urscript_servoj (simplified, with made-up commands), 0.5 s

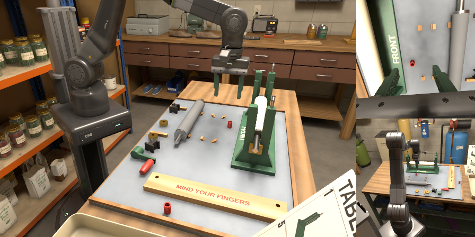R joints -37 40 70 0 70 -84, 546 290 158, 0 0 -100, -85 -52 0, 64. Torso joints 470. Base. Camera 1025 -314 468, -68 56 -47, 64 77 -1
servoj([-0.6543, 0.7003, 1.2159, -0.0034, 1.2242, -1.4677])
rq_move(108)
set_torso([0.470])
set_base([0.000, 0.000, 0.0000])

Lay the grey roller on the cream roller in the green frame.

servoj([-0.7264, 0.4946, 1.6220, -0.0024, 1.0297, -1.3964])
set_base([0.000, 0.000, -0.0001])
